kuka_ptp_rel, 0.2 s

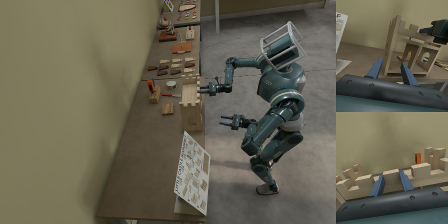R joints 67 39 -87 121 -21 -83 -89, 553 -117 282, 100 -2 0, -2 -100 0, 39. L joints 61 37 -122 127 -54 -93 110, 404 80 153, 97 -25 6, -25 -97 0, 50. Torso joints 415. Base. Camera 481 1249 1386, 18 -71 -68, -98 -8 -17

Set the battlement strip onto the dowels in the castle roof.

R: PTP_REL {A1 -0.08, A2 -0.01, A3 -0.01, A4 -0.21, A5 -0.06, A6 0.18, A7 0.09}
R: GRIP(29.8)
L: PTP_REL {A1 0.02, A2 -0.01, A3 0.02, A4 -0.05, A5 0.06, A6 0.06, A7 0.04}
